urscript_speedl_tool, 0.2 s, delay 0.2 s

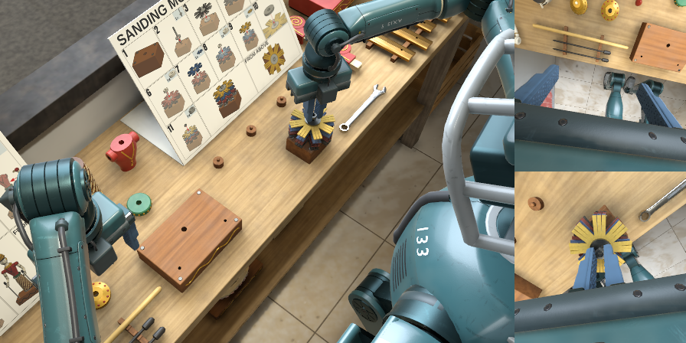R 125 844 707, 0 100 1, 92 0 38, 12. L -203 698 302, 0 100 0, 63 0 77, 110. Base. Camera 952, 1 83 56, 100 -2 0

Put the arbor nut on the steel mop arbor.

speedl(in_tool([0.000, 0.000, 0.000, 0.00, 0.00, 0.48]), a=5) # right
rq_move(250) # right
speedl(in_tool([0.000, 0.000, 0.000, 0.00, 0.00, 0.00]), a=5) # left
rq_move(0) # left
set_base([0.000, 0.000, 0.00])
